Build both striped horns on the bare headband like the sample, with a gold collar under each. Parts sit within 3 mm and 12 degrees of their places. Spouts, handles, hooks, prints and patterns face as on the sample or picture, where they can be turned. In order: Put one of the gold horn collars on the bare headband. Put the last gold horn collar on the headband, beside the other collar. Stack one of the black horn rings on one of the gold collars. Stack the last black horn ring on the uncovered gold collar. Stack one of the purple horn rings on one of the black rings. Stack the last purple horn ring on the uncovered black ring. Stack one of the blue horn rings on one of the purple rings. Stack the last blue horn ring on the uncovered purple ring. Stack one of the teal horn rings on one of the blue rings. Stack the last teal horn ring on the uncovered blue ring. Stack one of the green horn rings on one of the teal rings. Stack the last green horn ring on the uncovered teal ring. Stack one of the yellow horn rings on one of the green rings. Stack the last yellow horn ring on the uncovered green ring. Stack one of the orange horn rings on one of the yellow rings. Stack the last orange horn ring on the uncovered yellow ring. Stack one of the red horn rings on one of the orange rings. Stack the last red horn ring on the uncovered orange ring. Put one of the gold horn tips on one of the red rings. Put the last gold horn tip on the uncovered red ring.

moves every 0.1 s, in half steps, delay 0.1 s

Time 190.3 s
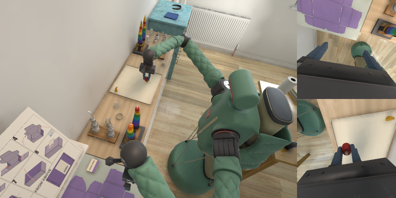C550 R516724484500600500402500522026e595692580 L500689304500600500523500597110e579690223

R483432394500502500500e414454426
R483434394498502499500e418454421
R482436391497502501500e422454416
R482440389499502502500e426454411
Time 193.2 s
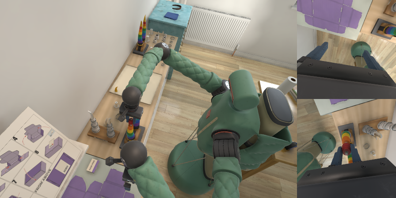C550 R495699374500600500404500527026e539663492 L500689304500600500523500597110e579689223

hold
R502502501
R502510501
R504514501
R503512503
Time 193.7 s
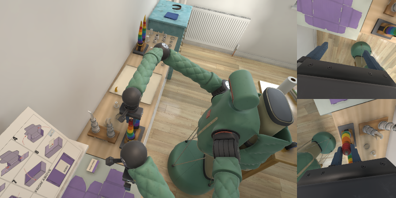C550 R495701374501600500404500527026e538663492 L500689304500600500523500597110e579689223

R503512503
R502514501
R502516501
R504514501500502500500
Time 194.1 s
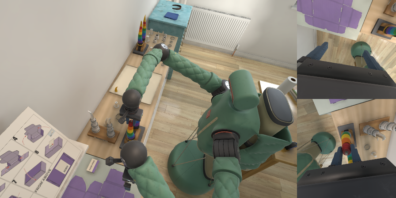C550 R495704374500600500404500527026e538665492 L500689304500600500523500597110e579689223

R504514501
R502508501
R502500501
R501496503
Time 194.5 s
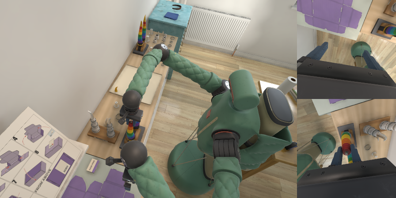C550 R495705374500600500404500528026e537666492 L500689304500600500523500597110e579689223

R502494501
hold
R504494501499500502500
hold
